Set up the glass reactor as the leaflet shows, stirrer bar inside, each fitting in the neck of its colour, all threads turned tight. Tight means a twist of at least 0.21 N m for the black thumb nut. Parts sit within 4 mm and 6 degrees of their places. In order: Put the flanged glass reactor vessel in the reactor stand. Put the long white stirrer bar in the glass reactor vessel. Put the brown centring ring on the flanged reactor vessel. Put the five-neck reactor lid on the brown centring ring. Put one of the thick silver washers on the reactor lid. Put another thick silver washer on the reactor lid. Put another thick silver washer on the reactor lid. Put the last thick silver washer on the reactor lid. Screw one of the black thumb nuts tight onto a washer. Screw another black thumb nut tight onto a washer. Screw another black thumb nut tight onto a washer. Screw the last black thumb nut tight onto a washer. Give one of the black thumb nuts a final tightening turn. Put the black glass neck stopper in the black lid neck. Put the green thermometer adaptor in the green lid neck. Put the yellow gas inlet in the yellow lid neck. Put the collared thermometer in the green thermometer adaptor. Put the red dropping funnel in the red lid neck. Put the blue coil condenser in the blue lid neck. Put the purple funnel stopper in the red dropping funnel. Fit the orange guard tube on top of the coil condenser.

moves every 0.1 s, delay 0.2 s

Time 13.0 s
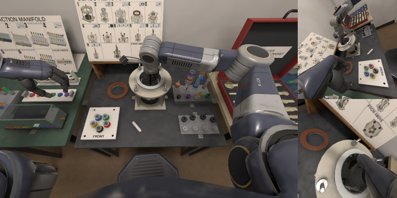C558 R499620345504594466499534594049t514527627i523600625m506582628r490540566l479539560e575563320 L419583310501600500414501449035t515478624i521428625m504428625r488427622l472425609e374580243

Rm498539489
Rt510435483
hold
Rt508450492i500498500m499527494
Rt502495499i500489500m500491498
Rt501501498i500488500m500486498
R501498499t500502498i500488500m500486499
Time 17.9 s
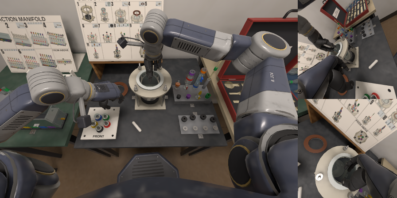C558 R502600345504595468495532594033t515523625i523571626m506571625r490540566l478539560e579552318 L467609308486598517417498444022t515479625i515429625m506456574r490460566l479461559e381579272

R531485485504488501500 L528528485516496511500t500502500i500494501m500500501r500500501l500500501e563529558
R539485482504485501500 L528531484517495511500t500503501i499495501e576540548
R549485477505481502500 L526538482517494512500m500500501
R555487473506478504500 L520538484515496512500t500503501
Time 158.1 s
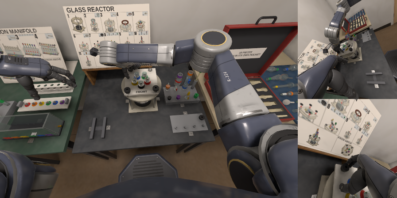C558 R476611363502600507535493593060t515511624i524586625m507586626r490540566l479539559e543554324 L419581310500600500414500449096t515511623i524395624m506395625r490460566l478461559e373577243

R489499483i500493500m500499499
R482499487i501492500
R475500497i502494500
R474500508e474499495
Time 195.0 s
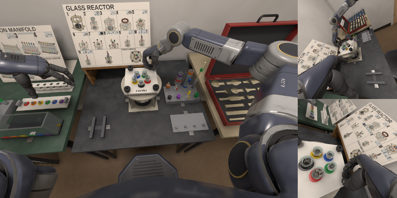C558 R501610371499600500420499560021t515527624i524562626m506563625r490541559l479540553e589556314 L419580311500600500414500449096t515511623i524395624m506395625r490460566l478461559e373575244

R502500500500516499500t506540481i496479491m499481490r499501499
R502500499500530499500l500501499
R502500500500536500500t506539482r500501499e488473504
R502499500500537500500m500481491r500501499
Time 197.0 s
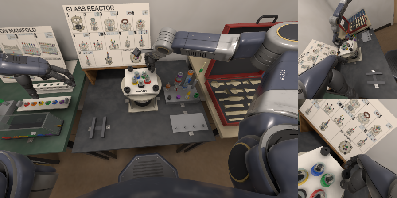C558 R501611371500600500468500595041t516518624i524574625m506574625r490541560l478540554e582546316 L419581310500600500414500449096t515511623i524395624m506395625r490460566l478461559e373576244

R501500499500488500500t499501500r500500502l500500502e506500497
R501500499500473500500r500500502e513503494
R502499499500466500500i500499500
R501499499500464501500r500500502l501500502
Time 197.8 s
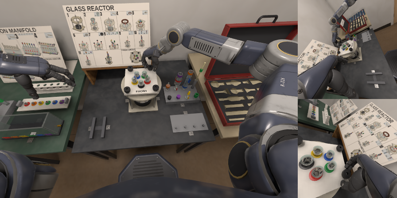C558 R501611371500600500415500553040t515519624i523574625m506574625r490541566l479539559e588556314 L419580311500600500414500449096t515511623i524395624m506395625r490460566l478461559e373576244

R501501498500478500500
Rm500495500
R501499499501499500500t500504500i500496500m500495500
Rt500504500m500495500
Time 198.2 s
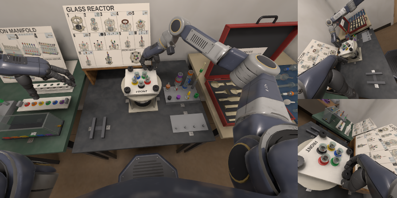C558 R501611371500600500401500512031t515524624i523570625m506569625r490541566l479539559e582568317 L419581310500600500414500449096t515511623i524395624m506395625r490460566l478461559e373576243

Rt500504500i500497500m500495500
Rt500499500i500497501m500498500
Rt500499500i500497501m500500499
Ri500496500
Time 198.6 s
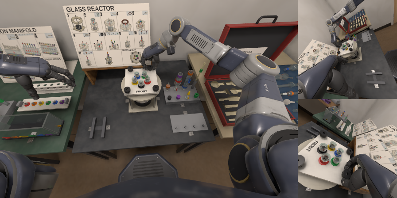C558 R501611371500600500401500512025t515526625i524567625m506566626r490541566l479539559e582568317 L419581310500600500414500449096t515511623i524395624m506395625r490460566l478461559e373576243

Ri500493500
Rt501512497i499493498m500494498r500500499
Rt502526492i498487496m500487496r500500497l500500498
Rt504537484i497482492m499482493
Rt504532487i498484493m499486494r500500497l501500497
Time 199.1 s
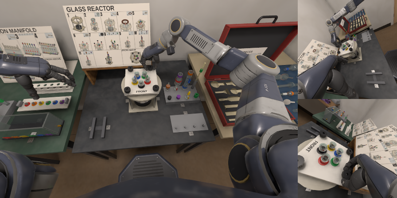C558 R501611371500600500401500512022t515527624i524563626m506564624r490541565l479539559e582568317 L419581310500600500414500449096t515511623i524395624m506395625r490460566l478461559e373576243

R501499499500504500500t503528490i498485494m499488495r500500497
R501499499500514500500l501501498
R501499499500523500500r500500497l500500498e513491495
R501499499500527500500l500500498
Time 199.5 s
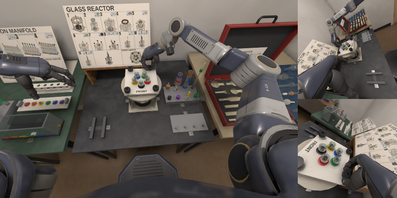C558 R501611371500600500402500522020t515528624i525563625m505563625r490541562l479540556e584568316 L419581310500600500414500449096t515511623i524395624m506395625r490460566l478461559e373576243

R501499499500528500500
R501499500500529500500r500501497l500501498e505482498
R501499500500530501500
R501499499500527501500e498481501
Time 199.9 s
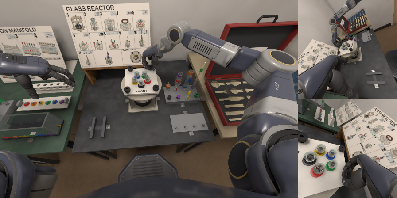C558 R501611371500600500420500560020t514528624i525563625m505563624r490541559l479540554e588560314 L419580310500600500414500449096t515511623i524395624m506395625r490460566l478461559e373576244

R501499499500521500500r500501498l500501498
R501499499500512500500
hold
Rt505529489m500487494r499501499
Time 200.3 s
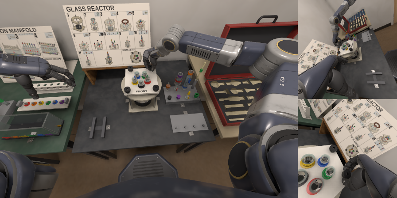C558 R501611371500600500442500582020t514528624i525563625m505563625r490542556l478541551e587554315 L419581311500600500414500449096t515511623i524395624m506395625r490460566l478461559e373576244

Rt506532487i496483494m500485493
R501499499500505500500t507538482i495480492m500482491
R501499499499520500500e491490504
R501499499500532500500
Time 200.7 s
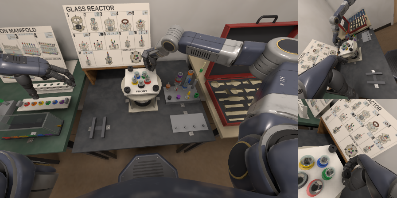C558 R501611371500600500445500584020t515528624i524563625m506563624r490543556l478542551e587554315 L419581310500600500414500449096t515511623i524395624m506395625r490460566l478461559e373576243

R501499499500535500500t505534485i497480492m500484492
R501499499500533500500t505527490i498484494m500488495e474491510
R502499499500528500500t507531488i498483494m499485494
R502499499500522500500t509534485i498481493m498483492
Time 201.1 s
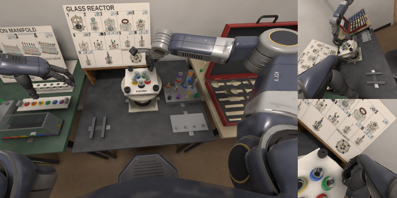C558 R501611371499600500485500599020t512529624i523563625m507564624r490543556l478542551e581550317 L419580310500600500414500449096t515511623i524395624m506395625r490460566l478461559e373576244

R502499499500513500500t510538482i497479491m498481490
Rt511538482
Rt513537483m500481491
Rt513537482
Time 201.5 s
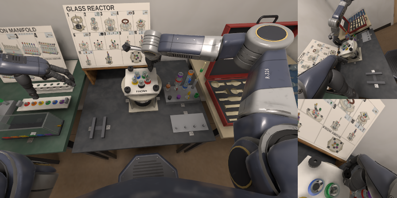C558 R501611371499600500512500599019t510529623i524563625m504563624r490543556l478542551e574549320 L419580310500600500414500449096t515511623i524395624m506395625r490460566l478461559e373576243

Rt509528490i498485495m501487495
Rt502509498i499496499m500496499
Rt499499500i500501500m499501500
Rt499498500i499502500m499502500
Rt500497499i499503499m499503499
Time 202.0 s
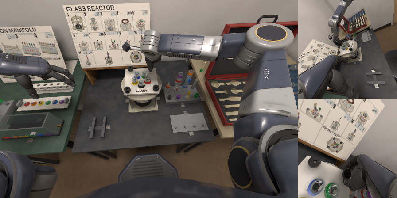C558 R501611371499600500512500599021t510528624i524563625m505564625r490543556l478542551e573549320 L419580310500600500414500449096t515511623i524395624m506395625r490460566l478461559e373576244

Rt500496500i500504500m500504500r500500501
Rt503492500i500509500m501509500r500499502l500499501
Rt504494501m502507501r500498506l501498505
Ri500505500r500499504l500498504
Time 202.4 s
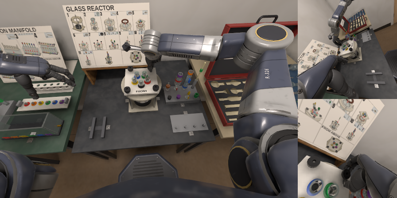C558 R501611371500600500512500599029t510524623i524568625m504568624r490543556l478542551e573549320 L419580310500600500414500449096t515511623i524395624m506395625r490460566l478461559e373576244

Rt502499501
R501500499500496500500m501501500r500498503l501498503
R501500499500481500500t501500500r500498504l501499503e515501495
R501499499500466500500
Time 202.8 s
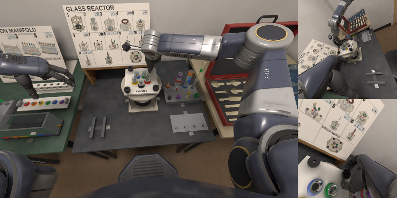C558 R501611371500600500512500599040t514519624i524574625m506574625r490541561l478539555e573549320 L419580310500600500414500449096t515511623i524395624m506395625r490460566l478461559e373576244

R502499498500460500500e528507489
R502500499500460501500r500501501l500500501
R501499500500461501500r500501501
R501499500500462501500r500501501l500501501
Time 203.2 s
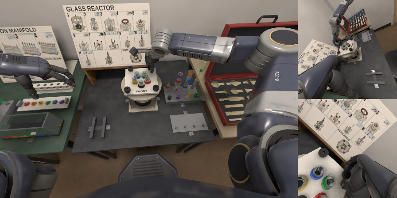C558 R501611371501600500469501595040t514519624i524574625m506574625r490539564l479538558e583550317 L419580310500600500414500449096t515511623i524395624m506395625r490460566l478461559e373576244

R501499499500463501500e505523498
R501499499501463501500r500500501
R501499499501461500500l501500501
R500500499500460500500t500502500i500498500m500499500
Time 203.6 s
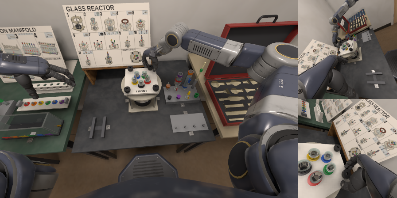C558 R501611371500600499418500557040t515519624i524574625m506574625r490540566l478539559e588562314 L419581311500600500414500449096t515511623i524395624m506395625r490460566l478461559e373576243

R500500499500471501500t500505500i500495500m500496500e482509508
hold
Rt500505500i500495500m500496500
Rt500504500i500495500m500496500
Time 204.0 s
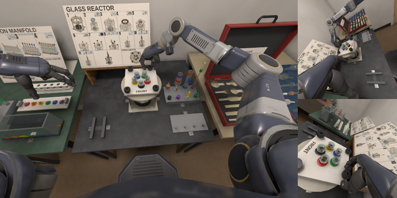C558 R501611371499600499401499513035t515522624i524571625m506572625r490540566l479539560e582567317 L419581310500600500414500449096t515511623i524395624m506395625r490460566l478461559e373576243

Rt500504500i500495500m500496500
Rt500504500i500495500m500496500
Rt500499500i500495500m500496500
Ri499500500m500496500
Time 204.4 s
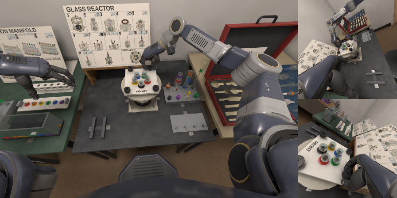C558 R501611371499600500401499513026t515526625i524566625m506567625r490540566l479539560e582567317 L419581310500600500414500449096t515511623i524395624m506395625r490460566l478461559e373576243

Ri500501500m500496501
Rt501504499i500497499m500499500
Rt502520495i499488497m500493497r500501498l500500498
Rt503529490i498484495m499488494r500500497l500500497
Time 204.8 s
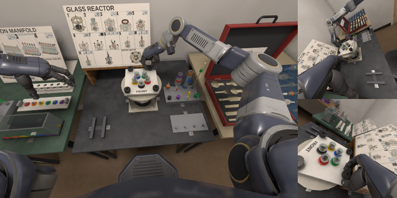C558 R501611371499600500401499513025t515524624i524565626m506564626r490540566l479539560e582567317 L419581310500600500414500449096t515511623i524395624m506395625r490460566l478461559e373576243

R501499499500508500500t503527491l501500497
R501499499500519500500t504529489i497484494m499487494r500500497l501501497
R501499499501525500500t505529489r500500497
R501499499501527500500t508533487i496483494m500485493l500500498e512484495
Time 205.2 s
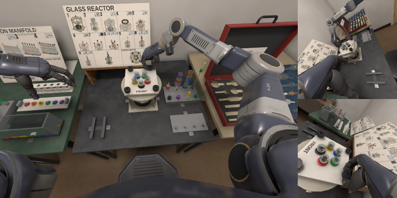C558 R501611371499600499403499526020t512528624i524562625m506563625r490540563l479539556e585566316 L419581310500600500414500449096t515511623i524395624m506395625r490460566l478461559e373576243

R501499500500529500500t511537484i496481493m499482491r500500497l500500498
R502499501500531500500t513539482i496481492m499480490l500500498
R503499502500530500500m498479490r500501497l500501498e499476500
R503499502500526500500t514539482l500501498
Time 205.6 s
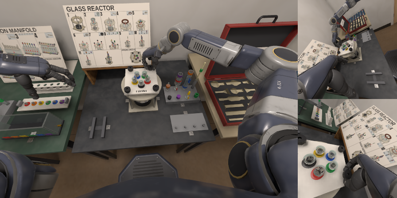C558 R501611371499600500423499564019t508528623i523560625m506565625r490540560l479540554e589558314 L419580311500600500414501449096t515511623i524395624m506395625r490460566l478461559e373576244

R504499502500518499500t516539482r500501498
hold
Rr500501499l500501499
hold
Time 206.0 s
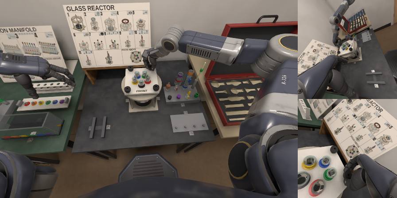C558 R501611371499600500441500581019t508528623i522559625m504565625r490541558l479541552e588552315 L419580311500600500414501449096t515511623i524395624m506395625r490460566l478461559e373576244

Rt515536485i499485494m501481491
Rt507517496i500493498m501491497
Rt499500500i499500500m499500500r500499500l500499501
Rt499498500i498502500m499501500
Rt500497500i499503500m499502500
Rt500497500i499503500m500503500
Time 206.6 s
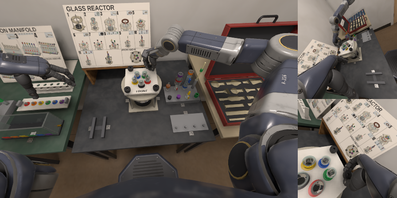C558 R501611371499600500442500581022t508527624i523560625m504566626r490541557l478541552e587552315 L419580311500600500414500449096t515511623i524395624m506395625r490460566l478461559e373576244

Rt503491500i500510500m501510500r500500503l500500502
Rt504493501i500512500m502508500l500500503
Rt505496500i501512499m502504499r500499503l501499503
Rt504500500i501504500r500500505l501498503
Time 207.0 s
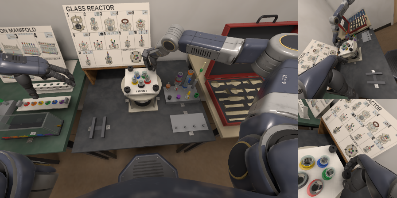C558 R501611371500600500442500582035t510521624i522569625m504573626r490541559l478541553e587552315 L419580311500600500414500449096t515511623i524395624m506395625r490460566l478461559e373576244

Ri501500500m501499500l501498503
Rr500500504l501499503
Rl500500502
R501494499i500499500r499500502
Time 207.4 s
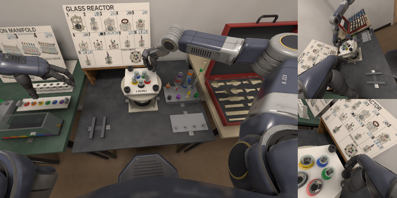C558 R501611371500600500443500582041t514519624i524575625m506574625r491540564l479538558e587552315 L419580310500600500414500449096t515511623i524395624m506395625r490460566l478461559e373576244

R501488499t501499500i500501500m500501500l500500501
R499482497500499500500i500501500r500500501
R496478493500498500500e499488499
R489479482500495500500e498486499
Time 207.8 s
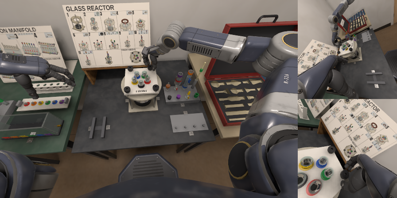C558 R501607371500600500442500582041t515519624i524575625m506575625r490540566l479539559e587551314 L419580310500600500414500449096t515511623i524395624m506395625r490460566l478461559e373576244

R479482469500491500500e495490501
R472489459500487500500e492494503
R468495454500485500500e489497505
R467502452500484501500e486502507
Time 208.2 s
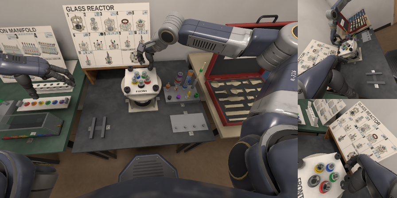C558 R494599362500600500434500575042t515518624i524576625m506575625r490540566l479539559e586546314 L419580310500600500414500449096t515511623i524395624m506395625r490460566l478461559e373576244

R468508453500485500500e485503508
R473513459500487500500e482507509
R478517467500490501500e484510508
R486516479499493501500e490508505
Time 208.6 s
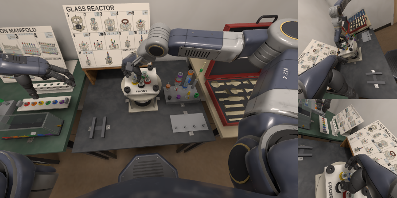C558 R480601341500600500418500558042t515518624i524576625m506575625r490540566l479539559e580545317 L419580311500600500414500449096t515511623i524395624m506395625r490460566l478461559e373576244

R495514489499496500500t500501500i500499500m500498500e494508503
R499511496t500506500i500498500m500497499e498507502
R501511498t500501500i500500501m500499500
R501507499t500504500i500496500m500495500
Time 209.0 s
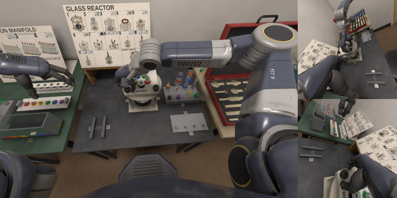C558 R474609333500600500413500550040t515520624i524575625m506574625r490540566l479539559e575549319 L419580311500600500414500449096t515511623i524395624m506395625r490460566l478461559e373576244

R501502499t500503500i500495500
Ri500494499m500495500
Rt500503500i500495500m500495500
Rt500503500i500495500m500495500
